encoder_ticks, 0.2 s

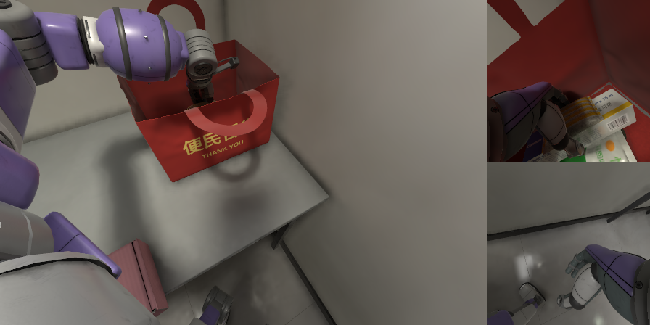R joints 2 47 -52 73 5 -20 140, 28 -304 437, -10 60 -80, 13 -78 -61, 45, tips 15 17 124, 21 77 125, 4 77 125, -13 77 122. L joints 121 65 -108 97 57 -75 99, 535 408 853, -6 -9 -99, -52 -85 11, 80, tips 15 1 124, 21 -94 125, 4 -95 126, -13 -95 121. Torso joints 387. Base. Head 32 54. Camera 162 38 1256, 50 30 -81, 52 -85 0
2068,2577,1457,2877,2107,1818,3644,45,15,17,124,21,77,125,4,77,125,-13,77,122,3424,2792,817,3148,2692,1190,3172,80,15,1,124,21,-94,125,4,-95,126,-13,-95,121,387,0,0,2048,2407,2667

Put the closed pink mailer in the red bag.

2068,2577,1457,2876,2107,1819,3644,45,15,17,124,21,77,125,4,76,125,-13,77,122,3439,2796,810,3167,2692,1177,3177,81,15,1,124,21,-95,125,4,-94,126,-13,-95,121,387,0,0,2048,2407,2667
